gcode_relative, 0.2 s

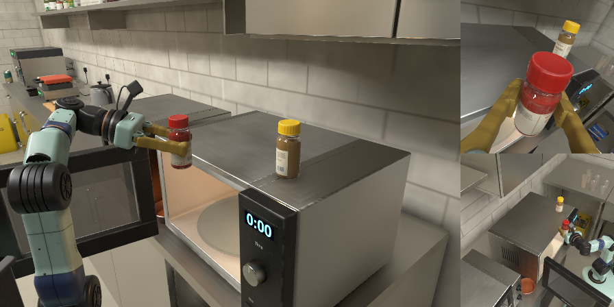R 269 -160 1236, 8 -95 -29, -100 -8 -1, 38. Camera -350 -340 1468, 92 12 -37, 12 -99 -3

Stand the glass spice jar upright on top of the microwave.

G91 G1 X17.6 Y-31.4 Z25.4 A0.0 B0.5 C0.8 S1.2
